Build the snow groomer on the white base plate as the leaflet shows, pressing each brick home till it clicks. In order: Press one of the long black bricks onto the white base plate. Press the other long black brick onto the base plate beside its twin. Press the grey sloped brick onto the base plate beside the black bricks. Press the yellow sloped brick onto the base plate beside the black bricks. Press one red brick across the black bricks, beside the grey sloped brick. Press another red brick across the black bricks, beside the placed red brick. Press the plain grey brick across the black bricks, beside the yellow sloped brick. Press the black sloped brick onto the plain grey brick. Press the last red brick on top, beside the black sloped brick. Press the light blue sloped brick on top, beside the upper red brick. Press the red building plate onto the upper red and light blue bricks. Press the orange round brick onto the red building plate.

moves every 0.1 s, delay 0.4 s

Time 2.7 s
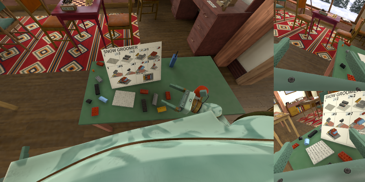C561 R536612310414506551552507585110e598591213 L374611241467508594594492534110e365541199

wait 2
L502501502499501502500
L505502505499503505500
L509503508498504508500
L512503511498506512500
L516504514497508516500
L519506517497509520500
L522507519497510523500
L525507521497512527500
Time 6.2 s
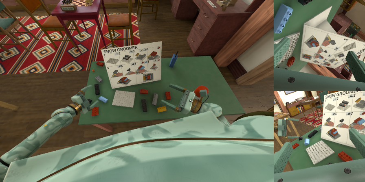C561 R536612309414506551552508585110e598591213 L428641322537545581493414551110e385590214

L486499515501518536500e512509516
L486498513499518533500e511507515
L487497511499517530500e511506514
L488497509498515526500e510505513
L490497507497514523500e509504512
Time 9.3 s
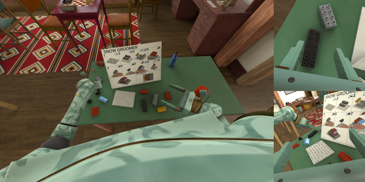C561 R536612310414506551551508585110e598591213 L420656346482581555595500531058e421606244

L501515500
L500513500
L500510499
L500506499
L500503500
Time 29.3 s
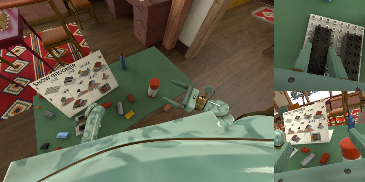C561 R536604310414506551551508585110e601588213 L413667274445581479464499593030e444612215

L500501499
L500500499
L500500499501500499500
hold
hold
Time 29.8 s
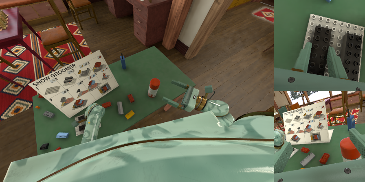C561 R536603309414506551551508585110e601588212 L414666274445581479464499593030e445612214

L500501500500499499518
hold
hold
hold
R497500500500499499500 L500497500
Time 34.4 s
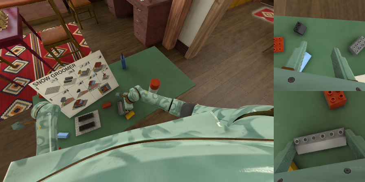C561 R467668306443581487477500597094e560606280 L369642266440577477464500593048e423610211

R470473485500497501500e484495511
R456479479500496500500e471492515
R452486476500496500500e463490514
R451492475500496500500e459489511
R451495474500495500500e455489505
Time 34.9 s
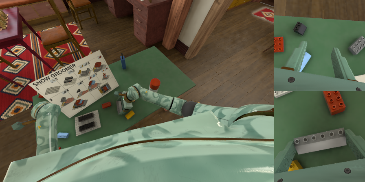C562 R465661305443581486476500597094e561605282 L369642266440577477464500593048e423610211

R455500476500496500500e456489501
R462506480500497501500e461489497
R474508487501498501500e472491496
R489504494e487496498
R498500499500499500500e497499500
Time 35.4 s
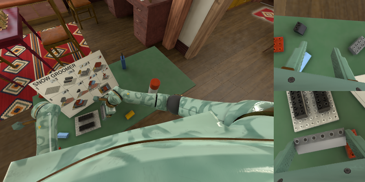C562 R440654293445581481468500595094e541600288 L369642266440577477464500593048e423610211

hold
R501500500
hold
hold
R499501500
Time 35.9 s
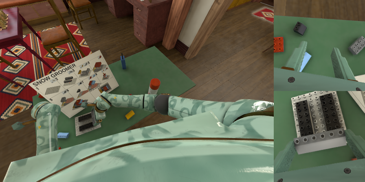C561 R429656287445581480465500594094e529596287 L369642266440577477464500593048e423610211

R498503501
R498507500
R499510499
R500511499
R500511500
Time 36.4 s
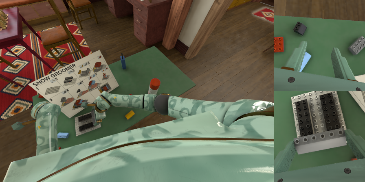C562 R429657287445581479465500594094e529596286 L369642266440577477464500593048e423610211

R500510500
R499509499
R499508499
R500506499
R500503500
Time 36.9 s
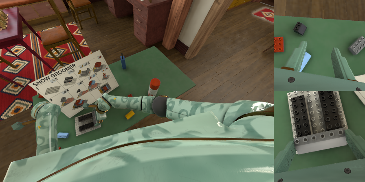C562 R428662287445581479465500594094e526596284 L369642266440577477464500593048e423610211

hold
hold
R500500500
R500498500500500500500
R500498501
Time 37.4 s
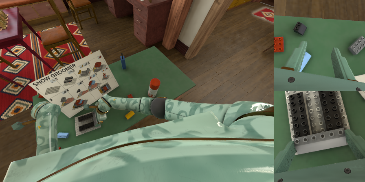C561 R428665287445581479465500594094e524596283 L369642266440577477464500593048e423610211

R500499501
R500501500
R500502499
R500502499
hold
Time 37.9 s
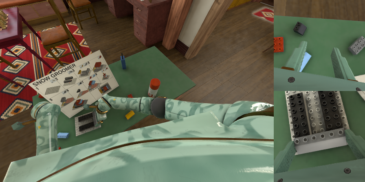C561 R428665287445581479465500594094e525596283 L369642266440577477464500593048e423610211

hold
hold
Re499497505
R500501500e499493511
Re498491513
Re498491512
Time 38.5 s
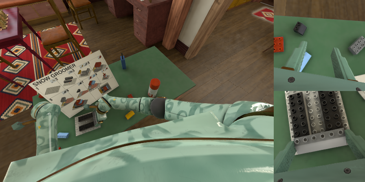C561 R428665287445581479465500594094e524596283 L369642266440577477464500593048e423610211

R501504500
R500507500501500499500e494496501
R500511500501500498500
R501515500
R501518500502500498500
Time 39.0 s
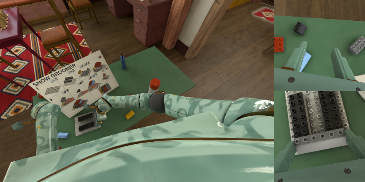C561 R427665287445581479465500594094e524593287 L369642266440577477464500593048e423610211

R501518500
R501517500501500497500
R501517501500500496500
R502515501
R503511500501501498500
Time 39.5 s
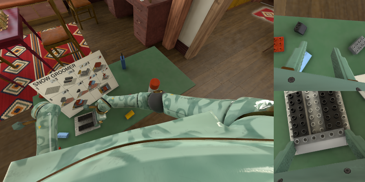C561 R426666287445581479465500594094e521592288 L369642267440577477464500593048e422610211

R503506500501501499500
R504501500e504499505
R503500501500500500500
hold
hold
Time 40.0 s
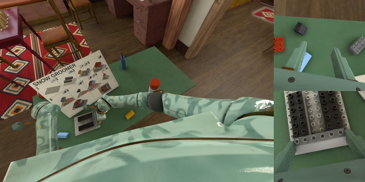C561 R427666287445581479464500593094e521592288 L369642266440577477464500593048e423610211

R500500499
hold
R501500499500500500516 L500500500500500500540
L500500500500500500540
L500500500500500500527
hold
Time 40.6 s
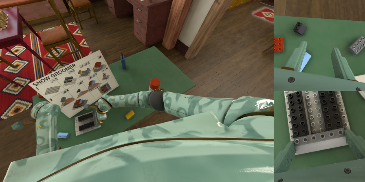C561 R428666287445581479465500594094e523591289 L369642266440577477464500593048e423610211

R500497500
R500485501500501500500
R500474502
R500480501 Le487496496
R500493500 Le475492493
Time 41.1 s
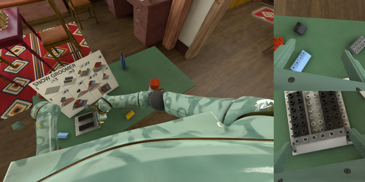C561 R428666287445581479465500594110e523591289 L369642266440577477464500593090e423610211

Le469490492
R500499499500500501500 Le468488494
L500499500e468486496
Le467484498
Le467482500
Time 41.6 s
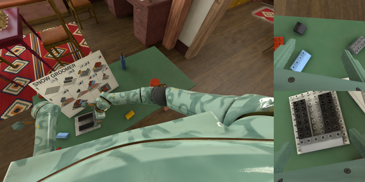C562 R428659287445581480466500594110e526589294 L369642267440577477464500593090e418609209

L500500501e467481502
R500500500 L500499501501500500500e467478504
Le467476506
L500499501e467474509
Le469473512
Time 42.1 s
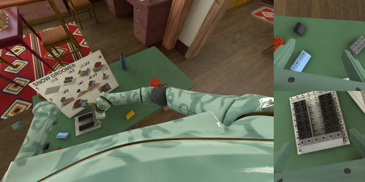C561 R428659287445581480466500594110e526590294 L369642266440576477464500593090e401601207

L500500501e472472514
Le474472515
Le478473516
L501499501e481475516
L501499501500501500500e485476516
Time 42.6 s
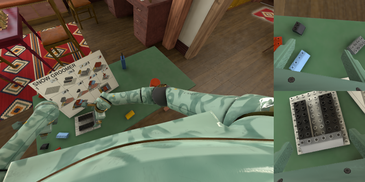C561 R428659287445581480466500594110e526590294 L369642267440576477464499593090e384589211

Le487478516
L500499501e489479515
R502494502500501500500 L504499502500498498500e492485515
R509477509500503500500 L516498506501493497500e498494518
R519462517500506500500 L529499510502488495500e505505521
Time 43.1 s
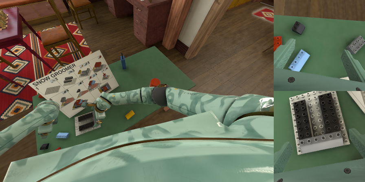C561 R428659287445581480466500594110e526590294 L369642266440576477464500593090e373575219

R527460525499507501500 L536500516503485495500e510511524
R533465530499507501500 L538503519503484494500
R536470533500506501500 L538505522503483494500
R538474534500506501500 L537506524504483494500
R539477535499507501500 L536507525504483495500
